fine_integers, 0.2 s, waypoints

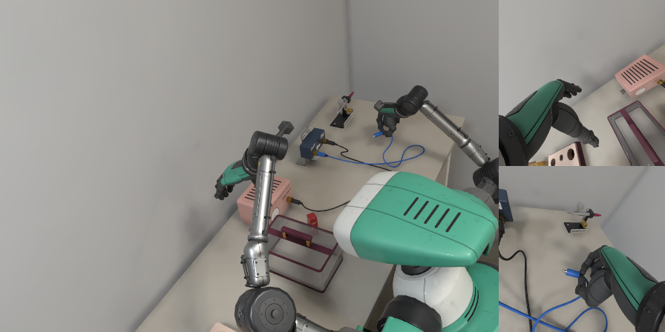R 456 -574 60, 14 13 -98, 69 -72 1, 0, tips 17 37 106, 20 52 108, 7 45 62, -10 42 56, -22 42 51. L 564 46 279, 0 0 -100, -100 0 0, 96, tips 15 12 123, 21 -106 124, 4 -106 125, -13 -107 122, -28 -104 102. Base. Camera -14 676 1053, 51 -59 -62, -83 -54 -17
45614,-57351,6005,-28413,-11479,-2771,0,1688,3673,10561,1969,5224,10754,668,4515,6245,-1046,4247,5590,-2192,4179,5095,56440,4591,27918,-22208,22197,61,9600,1508,1202,12308,2107,-10568,12422,399,-10622,12529,-1252,-10689,12155,-2813,-10440,10220,0,0,0

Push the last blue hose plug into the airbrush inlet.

45635,-57099,6169,-28448,-11526,-2752,103,1887,4740,10047,2107,4234,10125,670,4517,6237,-975,4206,5627,-2115,4082,5181,56464,4916,27908,-22220,22214,6,9600,1508,1202,12308,2106,-10568,12422,399,-10622,12529,-1252,-10689,12155,-2813,-10440,10220,230,-1556,40
